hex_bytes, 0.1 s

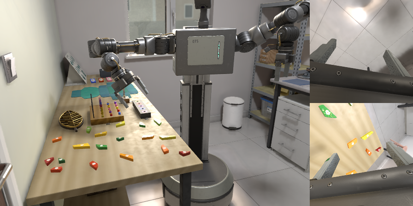R -98 336 1037, 56 81 -17, 82 -57 -5, 110. L 636 277 1154, 0 100 0, 73 0 69, 110. Base. Camera 515, -1 33 94, 100 3 0

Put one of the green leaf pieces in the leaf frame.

7D481683387A84C7B5000800800800800800800000800800800
